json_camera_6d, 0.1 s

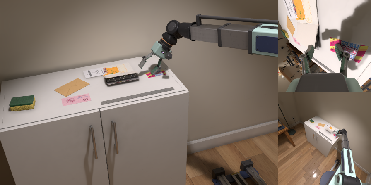R 38 -112 1575, -57 78 26, 76 39 51, 66. Base. Camera 770, -5 -85 -53
{"arm": {"position": [0.038, -0.112, 1.575], "rotation": [-0.296, -0.491, 0.819, 0.763, 0.395, 0.512], "gripper": 0.066}, "base": [0.000, 0.000, 0.000]}

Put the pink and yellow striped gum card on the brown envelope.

{"arm": {"position": [0.051, -0.113, 1.580], "rotation": [-0.296, -0.491, 0.819, 0.762, 0.395, 0.513], "gripper": 0.066}, "base": [0.000, 0.000, 0.000]}
